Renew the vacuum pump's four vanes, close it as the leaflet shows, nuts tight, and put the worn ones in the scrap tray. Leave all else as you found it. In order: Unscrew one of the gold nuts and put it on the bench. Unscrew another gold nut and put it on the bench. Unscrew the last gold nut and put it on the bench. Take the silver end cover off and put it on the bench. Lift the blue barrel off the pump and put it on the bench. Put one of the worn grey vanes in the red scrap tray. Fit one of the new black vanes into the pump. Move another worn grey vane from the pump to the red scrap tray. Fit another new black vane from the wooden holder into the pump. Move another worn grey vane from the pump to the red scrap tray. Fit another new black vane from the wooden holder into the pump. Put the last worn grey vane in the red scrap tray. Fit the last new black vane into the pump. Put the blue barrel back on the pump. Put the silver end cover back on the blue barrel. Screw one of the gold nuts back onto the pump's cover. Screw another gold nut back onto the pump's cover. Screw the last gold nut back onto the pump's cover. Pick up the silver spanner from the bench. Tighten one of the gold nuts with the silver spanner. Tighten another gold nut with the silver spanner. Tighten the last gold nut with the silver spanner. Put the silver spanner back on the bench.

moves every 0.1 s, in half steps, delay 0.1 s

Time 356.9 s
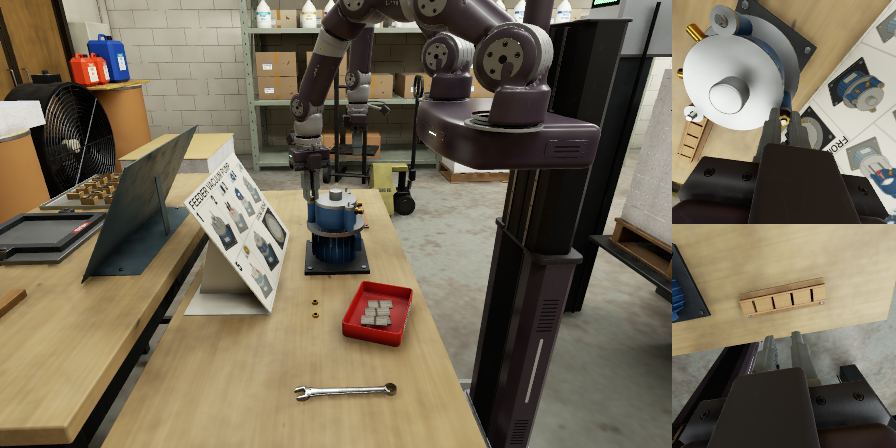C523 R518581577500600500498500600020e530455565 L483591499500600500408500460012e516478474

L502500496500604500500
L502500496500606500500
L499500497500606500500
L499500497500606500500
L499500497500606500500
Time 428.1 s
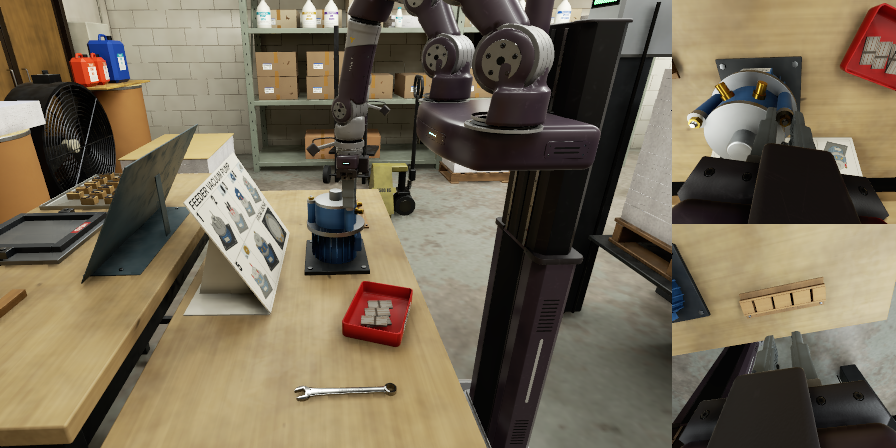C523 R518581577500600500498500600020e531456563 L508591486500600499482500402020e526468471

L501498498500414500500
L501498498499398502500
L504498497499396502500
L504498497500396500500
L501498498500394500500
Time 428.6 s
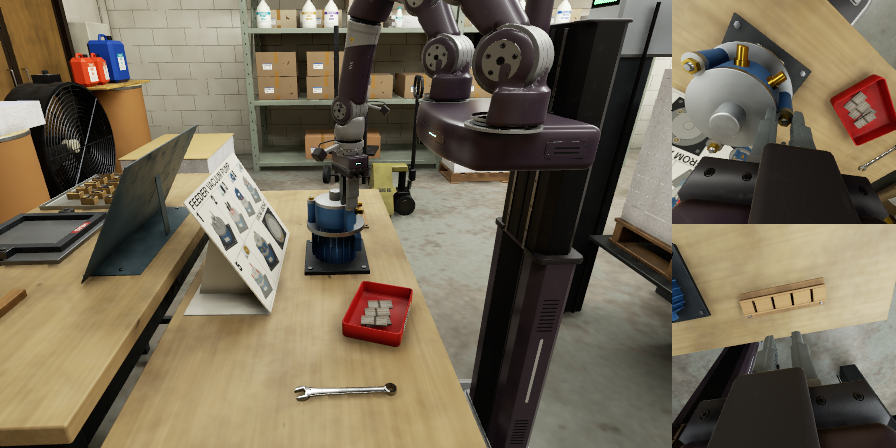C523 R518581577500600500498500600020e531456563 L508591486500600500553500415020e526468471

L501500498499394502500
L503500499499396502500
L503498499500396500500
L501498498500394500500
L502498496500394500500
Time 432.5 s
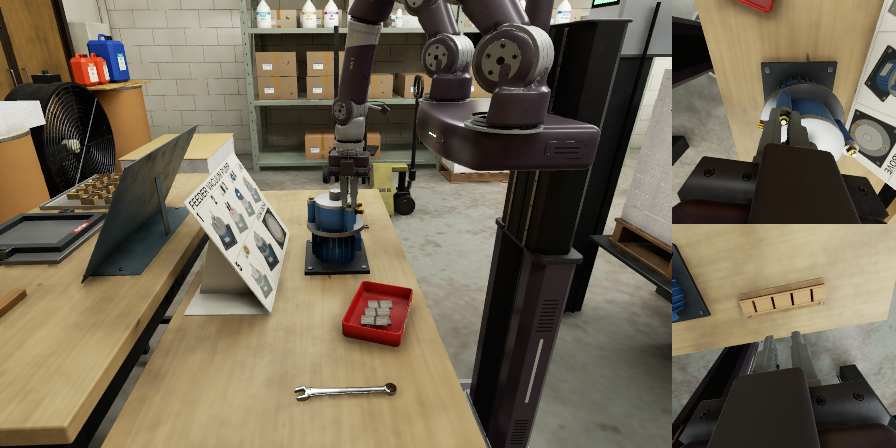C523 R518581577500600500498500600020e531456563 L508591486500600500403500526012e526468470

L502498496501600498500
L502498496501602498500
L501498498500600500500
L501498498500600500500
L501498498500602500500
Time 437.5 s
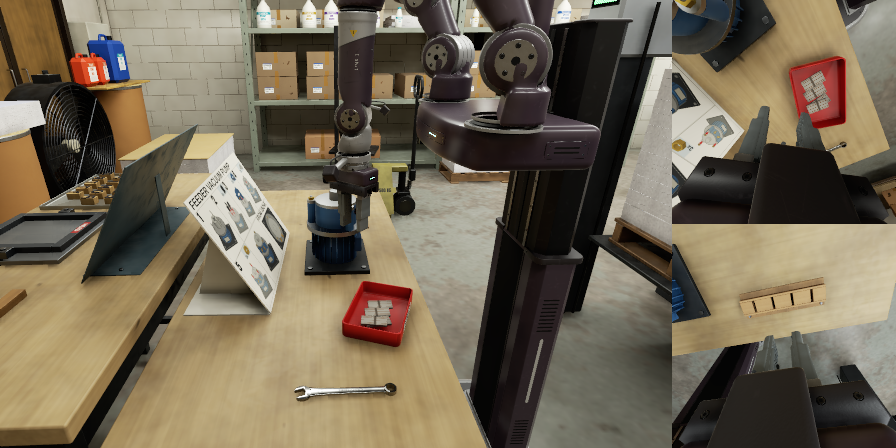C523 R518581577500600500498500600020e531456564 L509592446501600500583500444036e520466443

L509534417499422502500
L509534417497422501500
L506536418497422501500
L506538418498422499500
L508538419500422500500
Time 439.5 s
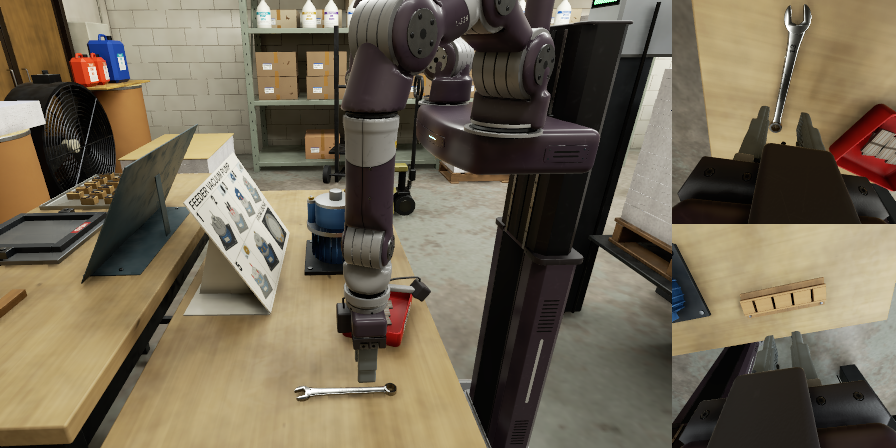C523 R518581576500600500497500600020e531456564 L511624379500600500495500600036e519497385

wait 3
L502498501
hold
hold
L492514498
L482530495500502500500
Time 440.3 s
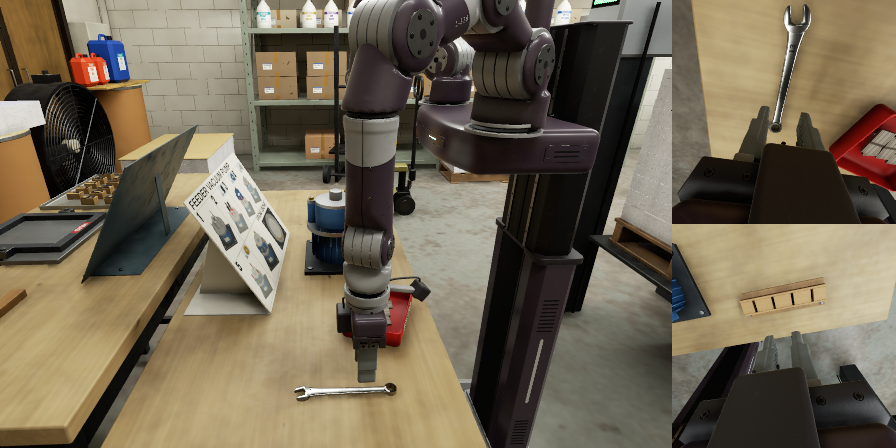C523 R518581576500600500498500600020e531456564 L511624379500600500495500600036e519497385

L479536494
L481534493500502500500
L489532495
L497526496
L501514498
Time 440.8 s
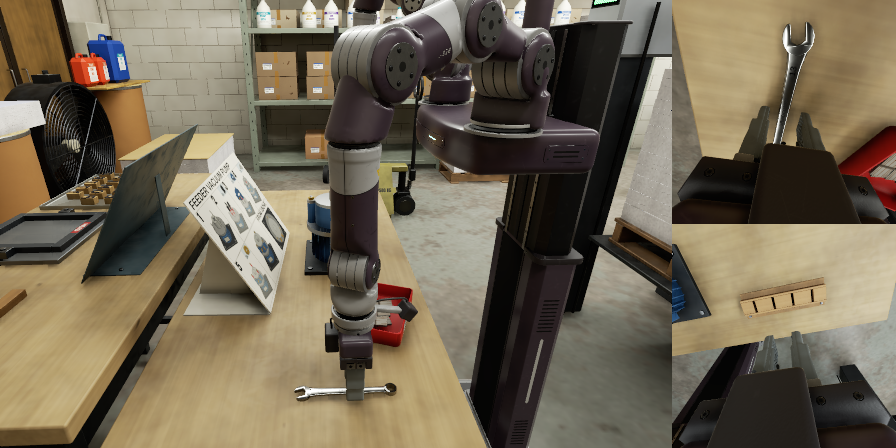C523 R518581576500600500498500600020e531456564 L507633378501600501496499600036e513507383

hold
L502502501
hold
hold
L502500501
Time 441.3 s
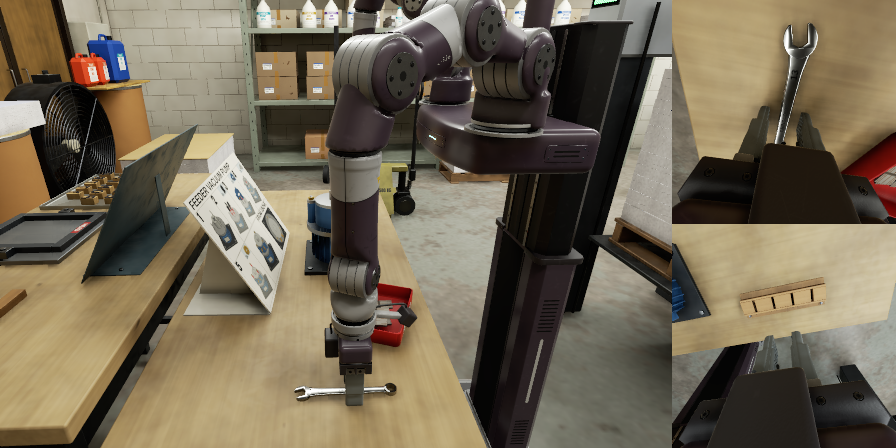C523 R518581576500600500497500600020e531456564 L507635378500600500496500600036e514509383

L502498501500500500464
hold
hold
hold
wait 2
L502482501
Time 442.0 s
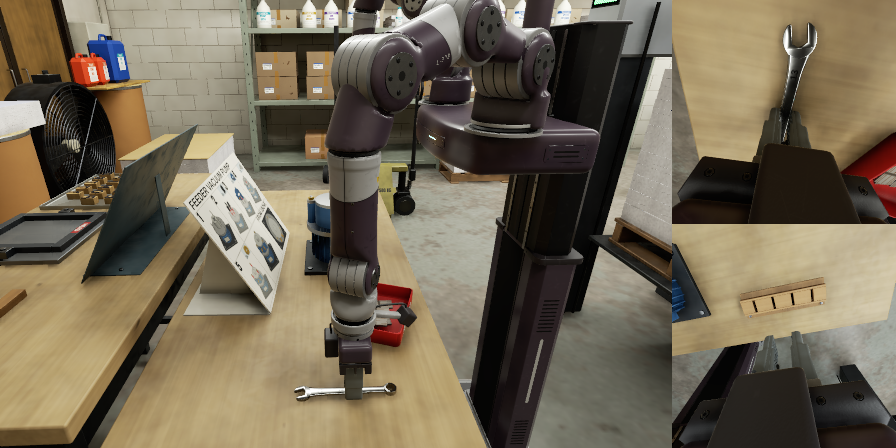C523 R518581576500600500498500600020e531456564 L507635378500600500496500600012e513508383

L502464501502498501500
L504454506502492501500
L506448519500482500500
L509442545500458500500
L511440571501436503500
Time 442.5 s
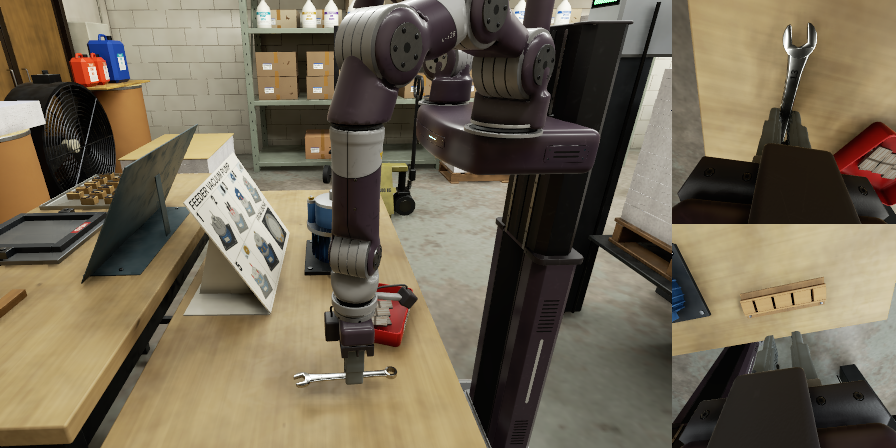C523 R518580576500600500498500600020e531456564 L507626379500600500489500599012e515499385

L515444586501428503500
L517448594503426504500
L516452596504424502500
L516452593504424502500
L514452592505426503500
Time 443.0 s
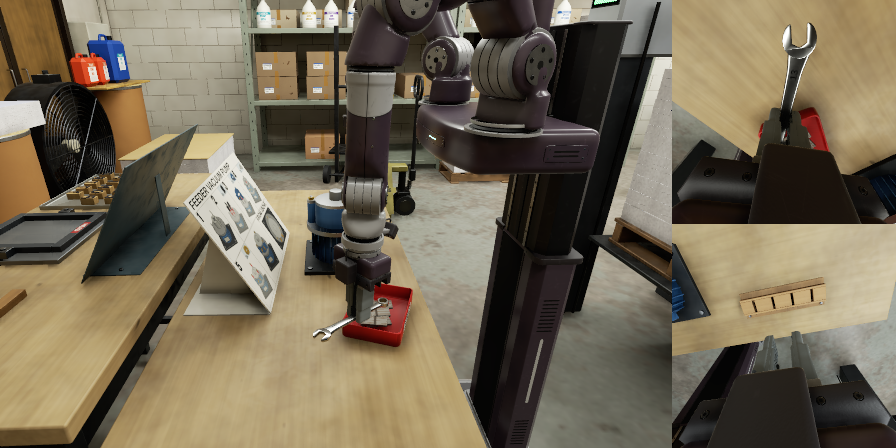C523 R518581577500600500498500600020e531456564 L510611402497600499430498571012e522485407

L514452592504426504500
L516452593504424504500
L516452593507424504500
L514450592507426504500
L513450590505426503500
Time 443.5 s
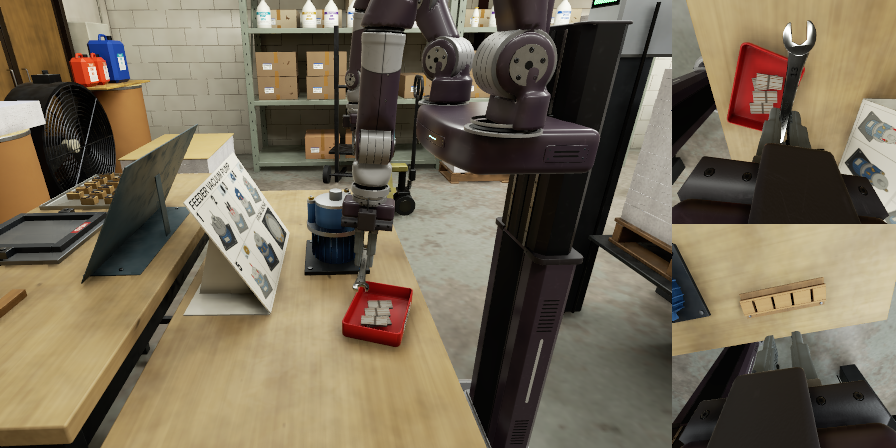C523 R518581577500600500498500600020e531456564 L513597428493600499400493507012e531472429

L513452590507426504500
L514454592508426502500
L513462594508426502500
L514472597507426504500
L515484599509426505500e526494560
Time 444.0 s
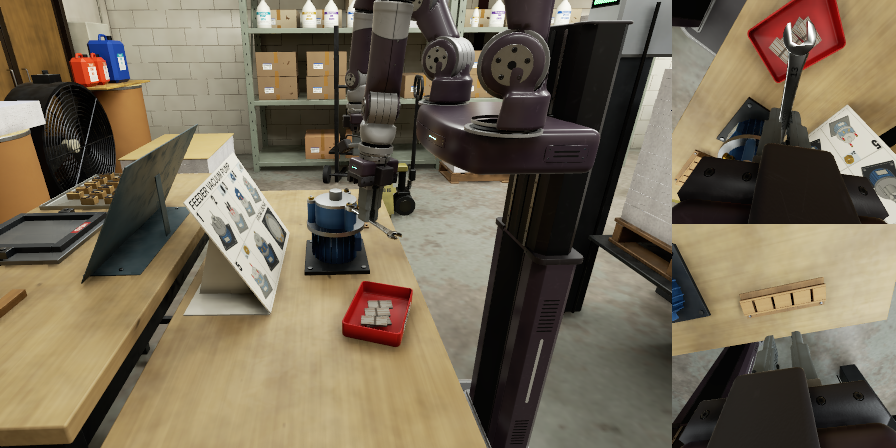C523 R518581577500600500498500600020e531456564 L517585454491600499420492440012e537460448

L516494602510426503500
L516498602510426503500e516508566
L514500601510426503500e513512567
L513510590510436503500e509518561
L512518573507448504500
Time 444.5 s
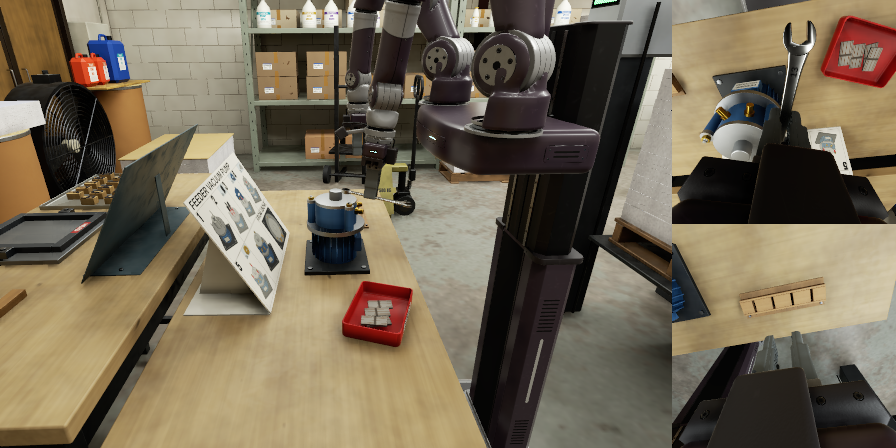C523 R518581577500600500498500600020e531456564 L520583482488599499479496402012e543461465

L506526541505470503500
L503528513
L503518499
hold
hold
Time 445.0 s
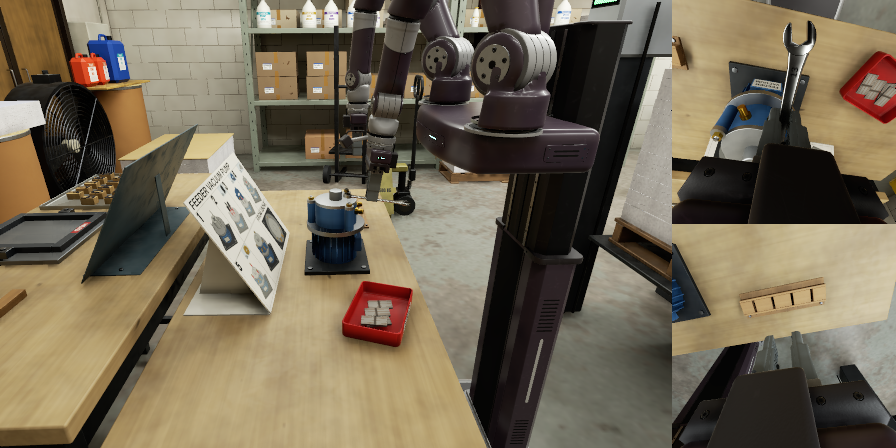C523 R518581577500600500497500600020e531456564 L522589492487599499503500400012e544467472

hold
L501498498
Re501500498 Le488494514
Re502500496 Le480490526
hold
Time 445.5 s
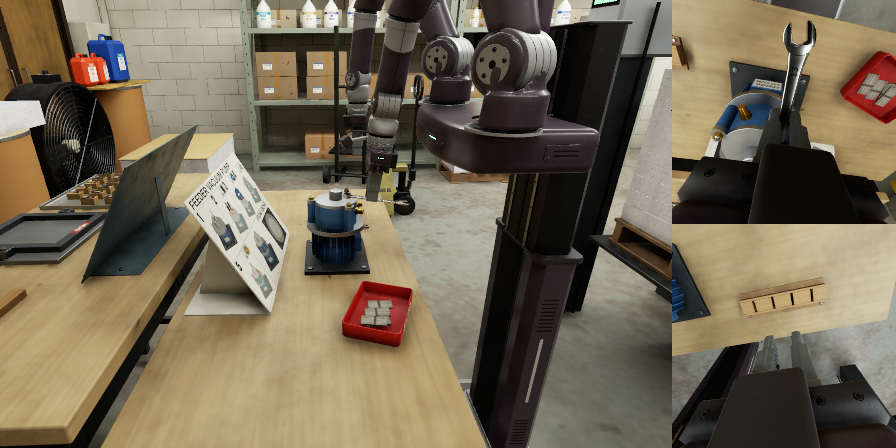C523 R518581577500600500498500600020e531456564 L522589492487599499503500400012e543467473

hold
hold
hold
hold
hold
L506500483
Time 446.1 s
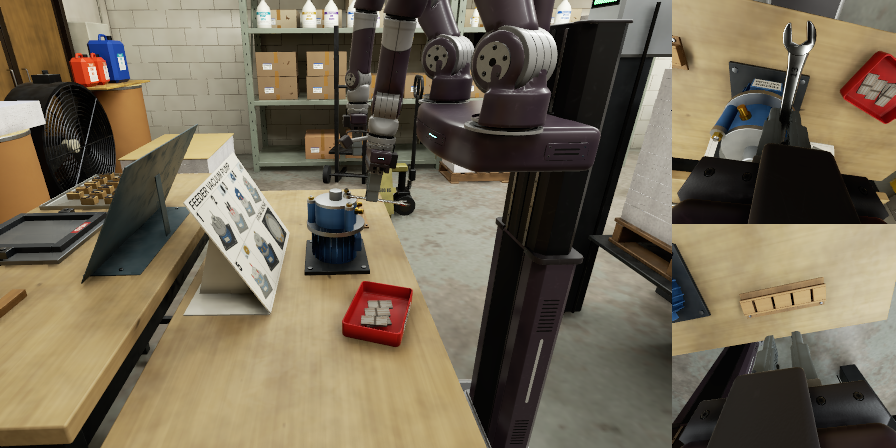C523 R518581577500600500498500600020e531456563 L522589492487599499503500400012e542466475

L511500470501500498500
L509502473
L507508481
L505510491
L502510496
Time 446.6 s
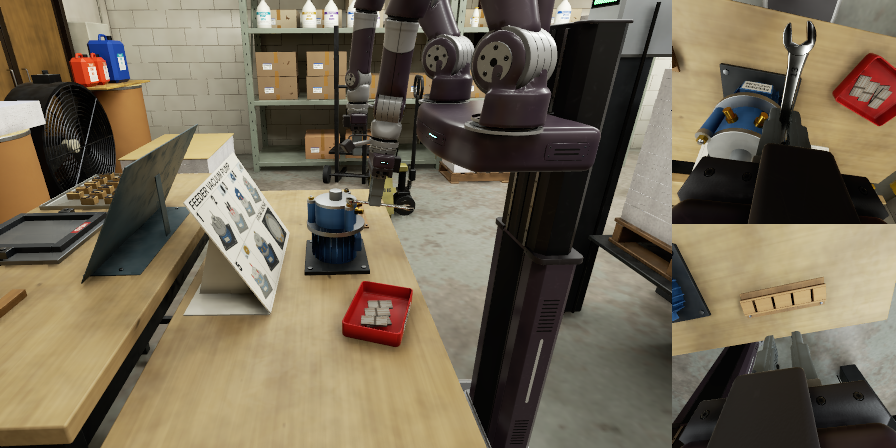C523 R518581576500600500497500600020e531456563 L523591487488599500503500400012e543467472

L499508497500502500500
L495504497500504500500
L495502493501508498500
L495500488501512498500
L496500491499514497500
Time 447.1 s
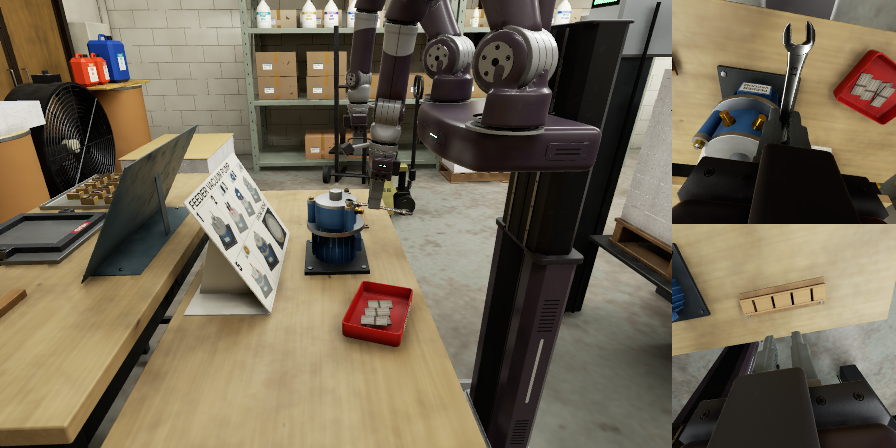C523 R518581577500600500498500600020e531456563 L523592486488599500499500400012e542468471

L498498495500510496500
L498494499500504491500
L499492502499498484500
L497494505499496484500
L498500504501498489500
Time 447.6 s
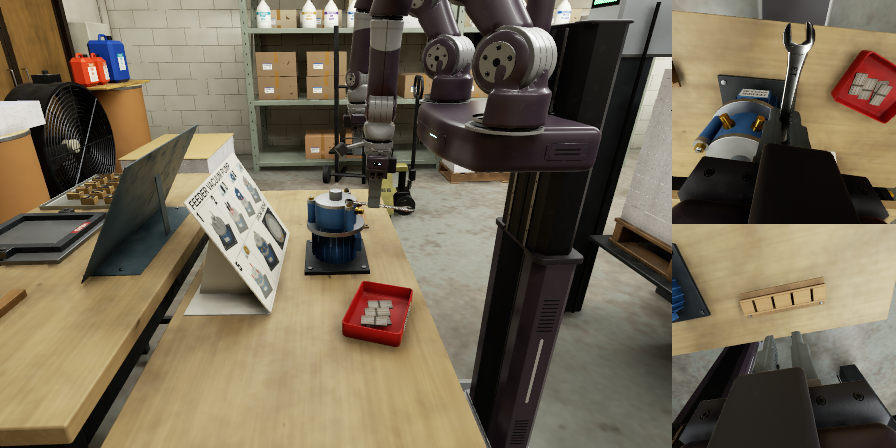C523 R518581577500600500498500600020e531456563 L523591486497600500494499400012e534465476

L499502497501504494500
L500502491502514496500
L499502488499518497500
L500504487499520497500
L501504485501520498500e496504489
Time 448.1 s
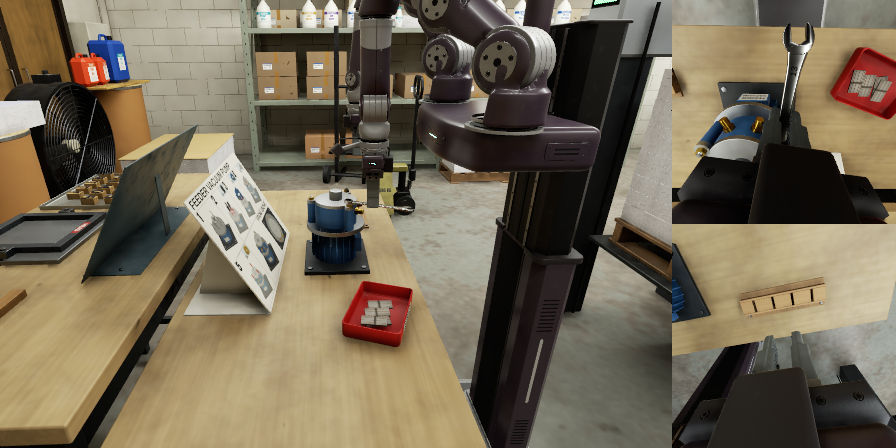C523 R518581577500600500497500600020e531456563 L522591485501600499485499401012e528464479

Re496498504 L501502485501518498500e499502488
L501502485500518500500
L501502485500520500500
L501502485500520500500
L501502485500518500500
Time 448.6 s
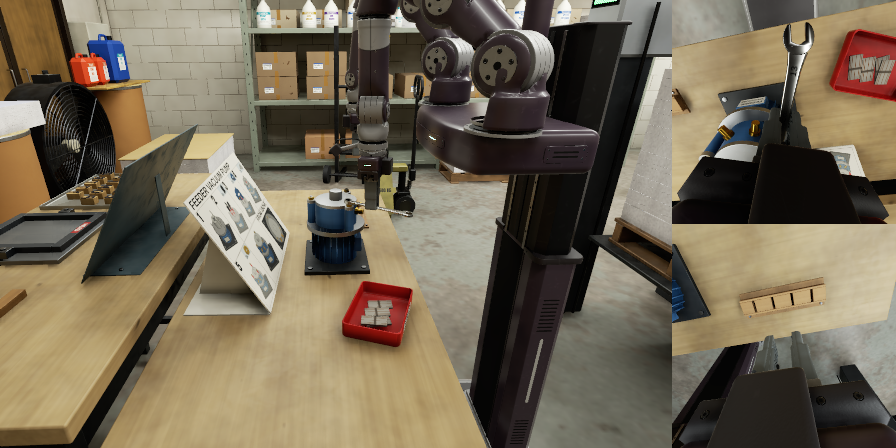C523 R518581577500600500498500600020e531456564 L521591481501600500465500406012e527464476

L500500487500518500500
L498500486500518500500
L498500486498518499500
L499500488498518499500
L498500490500518500500
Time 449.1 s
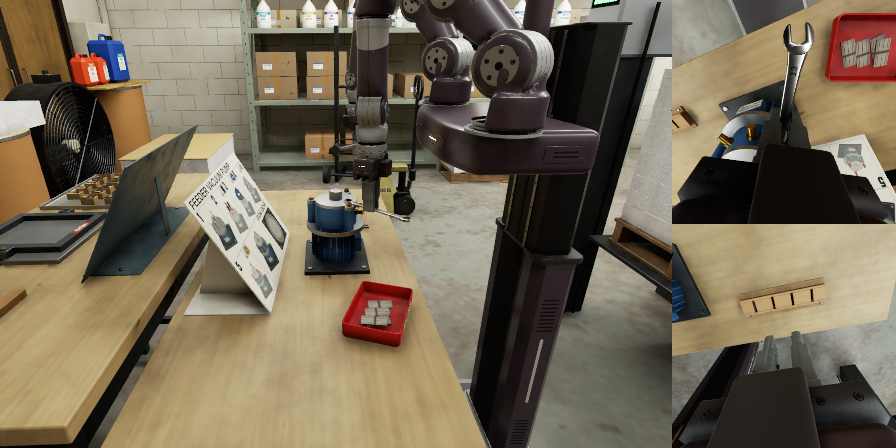C523 R518581577500600500498500600020e531456564 L520591479501600499451500413012e526464474

L496500489500518500500
L497500487500518500500
L496500489500520500500
L496500489500520500500
L495500488500518500500
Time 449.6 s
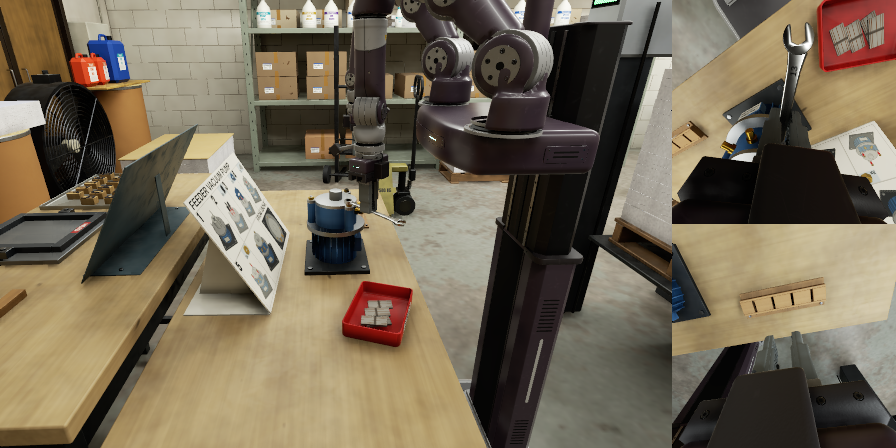C523 R518581577500600500498500600020e531456564 L519591476501600499435500424012e525464472

L495500488500518500500
L496500491500518500500
L496500491500518500500
L494500490500518500500
L494500490500518500500
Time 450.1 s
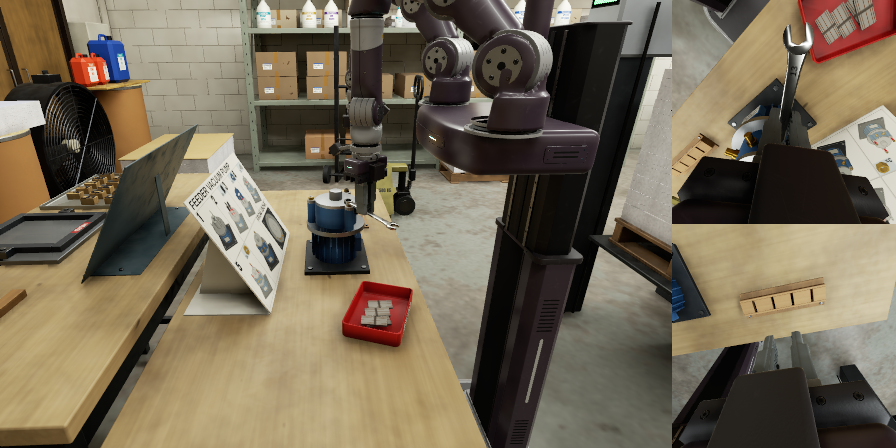C523 R518581577500600500498500600020e531456564 L516591474501600499422500438012e523464470

L495500493500518500500
L495500493500518500500
L493500492500518500500
L493500492500518500500
L493500492500520500500
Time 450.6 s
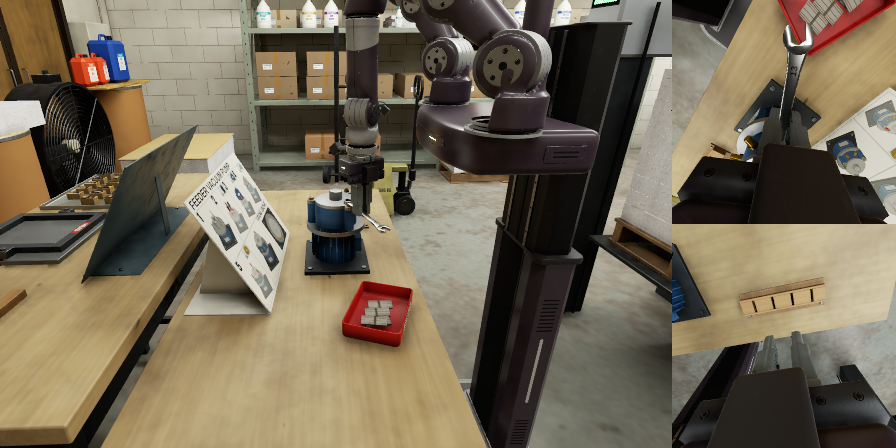C523 R518581577500600500498500600020e531456564 L514591473501600499413500452012e521464468

L492500494499518502500e487502503
Re496500503 L492500494499518502500e487502504
L492500494500516500500
L494500495500514500500
L494500495499512502500
